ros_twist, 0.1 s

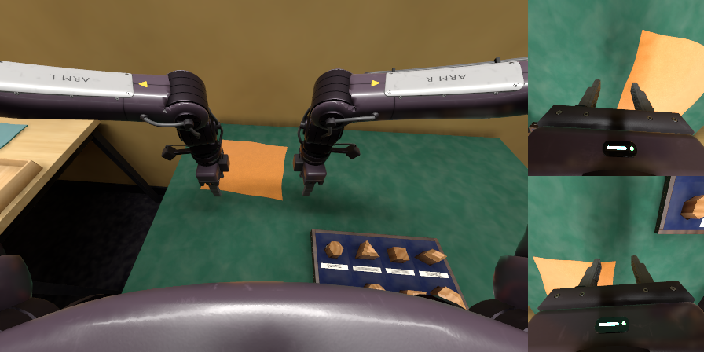R 434 -119 923, 0 -1 -100, -100 -1 0, 55. L 432 138 921, -1 -1 -100, 100 1 -1, 55. Base. Head 0 54. Camera 131 4 1389, 58 0 -82, 0 -100 0

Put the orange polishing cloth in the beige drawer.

right_twist: {linear: {x: 0.000, y: 0.000, z: 0.000}, angular: {x: 0.00, y: 0.00, z: 0.00}}
right_gripper: {position: 0.055}
left_twist: {linear: {x: 0.000, y: 0.000, z: 0.000}, angular: {x: 0.00, y: 0.00, z: 0.00}}
left_gripper: {position: 0.055}
cmd_vel: {linear: {x: 0.029, y: 0.032}, angular: {z: 0.01}}
head: {pan: 0.00, tilt: 0.00}
